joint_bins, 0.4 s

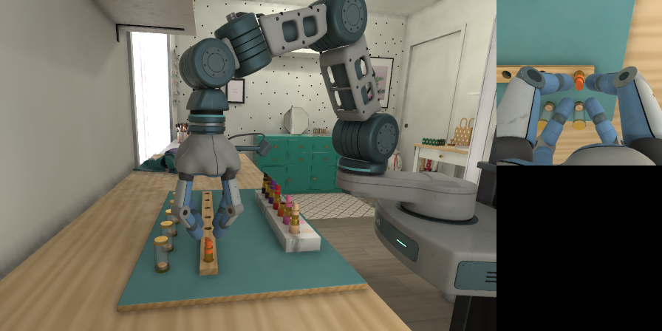R joints 16 -49 23 97 0 60 -24, 554 177 92, 0 0 -100, 54 84 0, 30, tips 0 -24 157, 24 0 157, 0 24 157, -24 0 157. Torso joints 484. Base. Camera 466 597 282, 5 -98 -20, -100 -5 2

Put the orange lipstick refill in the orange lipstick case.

136 117 137 130 128 117 130 47 128 128 128 128 128 128 128 128 128 128 128 128 128 128 128 128
